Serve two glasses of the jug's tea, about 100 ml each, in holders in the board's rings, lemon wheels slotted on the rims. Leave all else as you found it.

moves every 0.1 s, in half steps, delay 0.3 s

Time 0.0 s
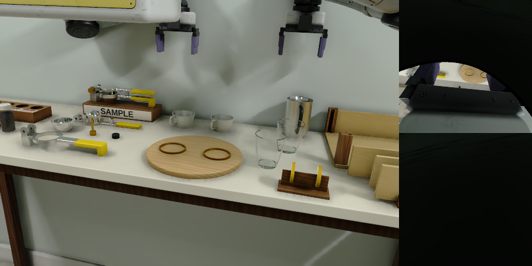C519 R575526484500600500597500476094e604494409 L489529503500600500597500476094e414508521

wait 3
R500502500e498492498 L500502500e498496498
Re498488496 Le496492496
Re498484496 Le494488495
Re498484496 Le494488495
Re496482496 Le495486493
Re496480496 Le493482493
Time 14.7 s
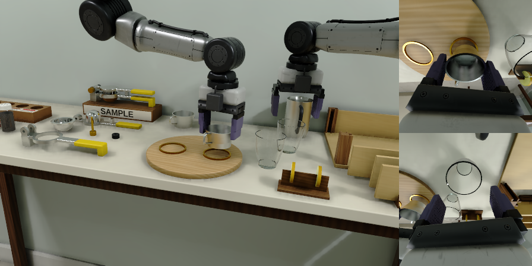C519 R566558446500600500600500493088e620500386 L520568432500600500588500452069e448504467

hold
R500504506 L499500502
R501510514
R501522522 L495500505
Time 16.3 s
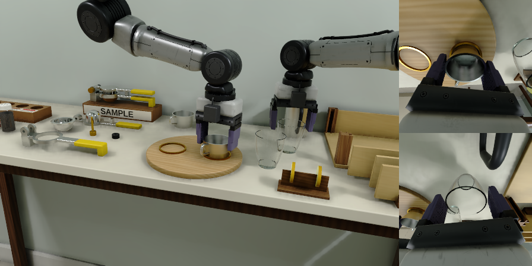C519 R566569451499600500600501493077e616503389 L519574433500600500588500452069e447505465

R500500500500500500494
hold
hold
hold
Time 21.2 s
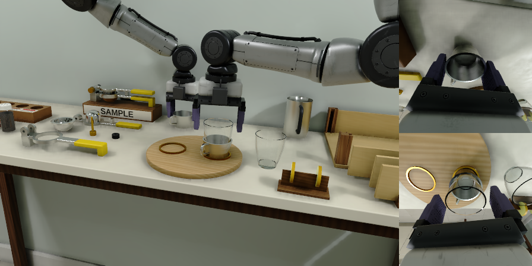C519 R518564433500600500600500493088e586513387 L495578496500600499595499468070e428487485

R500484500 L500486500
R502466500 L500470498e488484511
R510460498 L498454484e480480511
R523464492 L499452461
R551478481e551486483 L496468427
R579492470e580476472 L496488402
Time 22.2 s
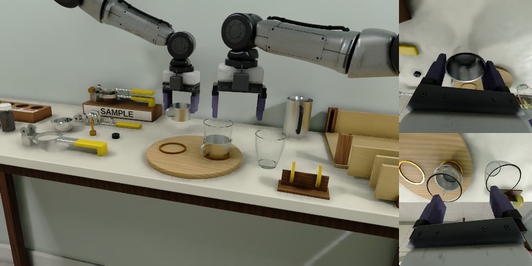C519 R531555428499600500600500493088e596511383 L494568479500600500595499468070e421485484

R532512490 L493500388e499530457
L495500396e502528458
L495498423e502522467
L496500450
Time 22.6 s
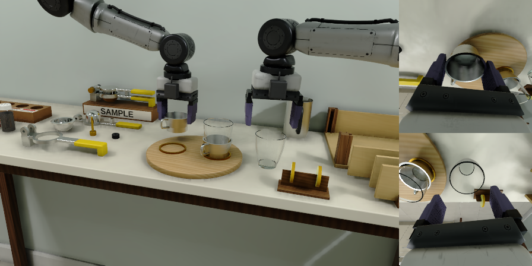C519 R548558423500600500600500493088e613503376 L493568455500600499595499468070e419491475

R500500500 L498500476
hold
hold
hold
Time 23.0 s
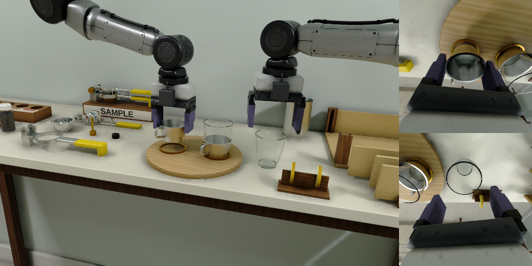C519 R548558422500600500600500493088e614502375 L492568440500600499595499468070e419496467

hold
R501504506 L500504500
R501510514 L498510500
R501522522 L498522499
R500534527 L498530499
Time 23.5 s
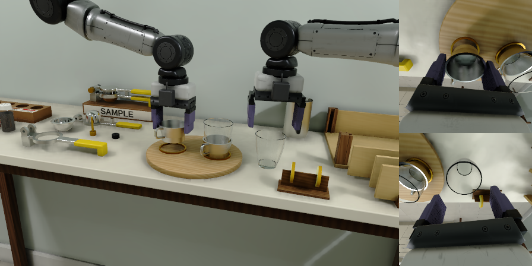C519 R548558422500600500600500493088e614502375 L492568440500600499595499468070e419496467

R501538520 L500526498
R502536508500500500475 L502516500500500500518
R500526500
R500516498
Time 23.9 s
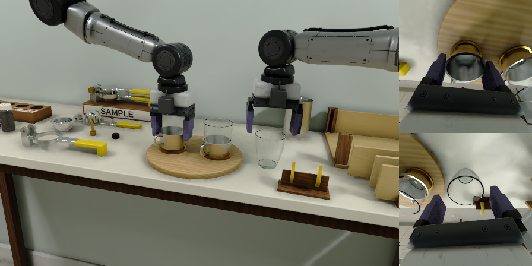C519 R548564427500600500600500493088e613503378 L491573440500600499595500468070e419497466

hold
R500502500
hold
L498500500
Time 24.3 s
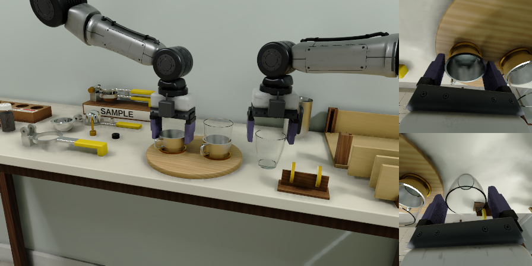C519 R548569427500600500600500493076e611504379 L492574440500600499595500468079e420498465

hold
hold
hold
R500490500 L500492500500500500506
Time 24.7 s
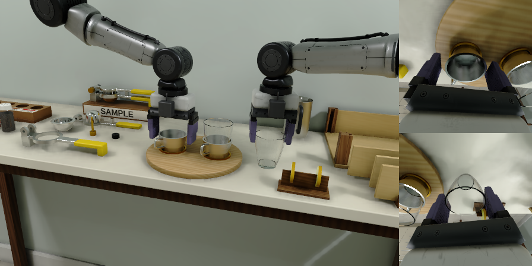C519 R548569427500600500600500493069e611504379 L491574440500600499595500468088e420498465

R500476500 L500480500
R500448500 L500458500500502500500e493488514
R498422500 L496438499502504500500e486482518
R483406504e499504513 L482424494503512497500e473476515
R461404510 L467420485503520497500e460470514
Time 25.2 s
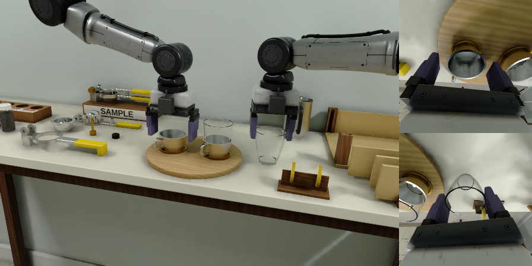C519 R548565427500600500600500493069e612504378 L491571440500600499595500468094e419497465

R434412515 L456422480505528495500e455466511
R416428519 L451430479507532494500e452462508
R400454521 L449442478507534494500
R393476525 L446456474506536492500
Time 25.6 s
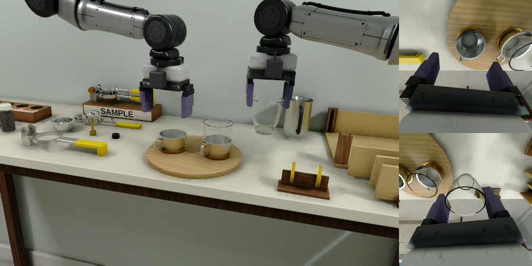C519 R543545429500600500600500493069e611505381 L487555438502600501591498458094e414492469

R388492524 L444476475508536492500
R388498524 L444492475508538492500
R390500523e399510542 L446498472506538492500
R395504524 L446500474506536492500
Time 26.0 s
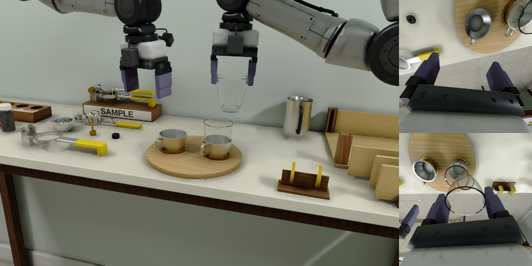C519 R522537433500600500600500493069e590513389 L476544433509599505577496436094e403484469

R410520520 L446500474506536492500e448456474
R429542514 L446500472506538492500e440452457
R461560508 L448500472508536492500e441450455
R486566503 L451500475509534494500e452452467
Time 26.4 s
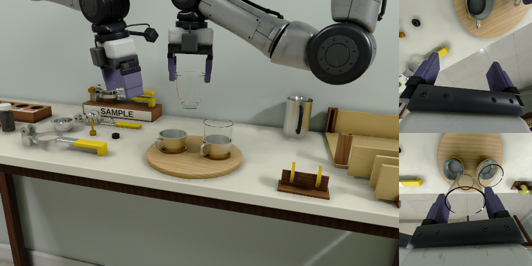C519 R499538438500600500600500493069e568515397 L464543427516598507556497418094e392475466

R500548500 L463500483505526495500e469462477
R502524500 L476500487503516497500e477474483
R502508500 L488500495501508498500e488486486
Le494494491
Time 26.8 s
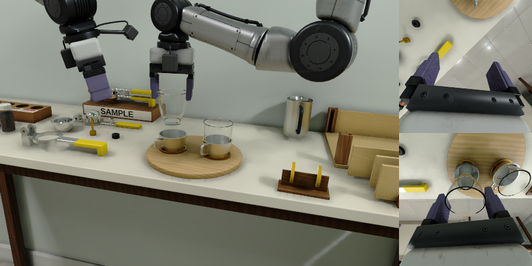C519 R491550440500600500600500493069e561515400 L453543422523597507533499406094e381465458

hold
hold
hold
R500504500
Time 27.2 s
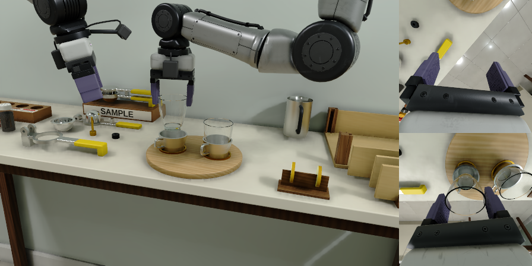C519 R491552440500600500600500493069e562515399 L451543421525597507528500404094e378461455

R500512502
R500526502
R500536500
R502542500
R500542500
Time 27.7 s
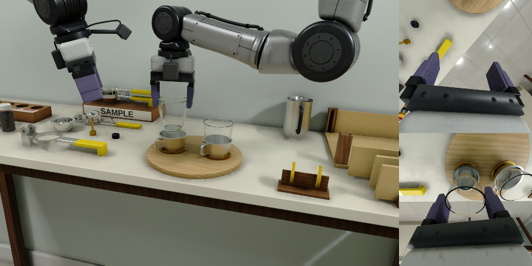C519 R491554440500600500600500493069e562515399 L451543421525597507528500404094e377461455

R500532500
R500518500500500500519
R500506500
hold
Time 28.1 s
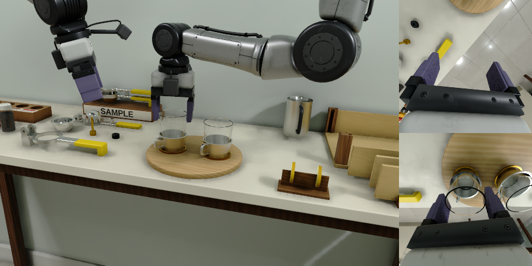C519 R492563440500600500600500493069e562515399 L451543421525597507528500404094e378461455

hold
hold
hold
hold
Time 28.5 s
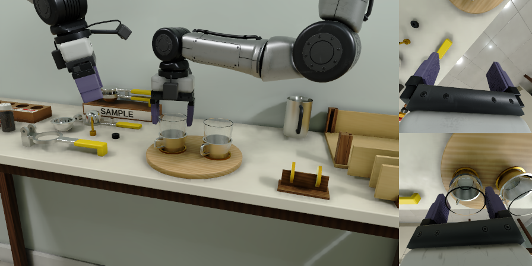C519 R492564440500600500600500493076e562515399 L451543421525597507528500404094e378461455

hold
R500490500500500500460
R502476500500500500460
R505450503502500500460
R514430507e512502507
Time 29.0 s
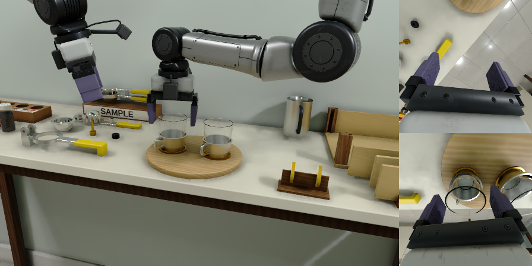C519 R492564440500600500600500493088e562515399 L451543421525597507528500404094e378461455

R539432517504502499466e532502511
R567450531508502498500 L500500500
R590474539510504498500
R601490543512504499500
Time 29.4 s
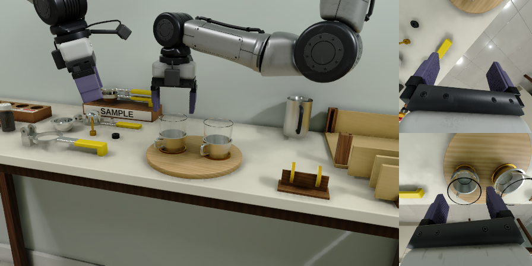C519 R493554440500600501600500493070e563515399 L451543421525597507528499404094e377461455

R606498546512504499500
R606500546512504497500
R604502546512504497500e586484505
R602502547512504499500e588480505
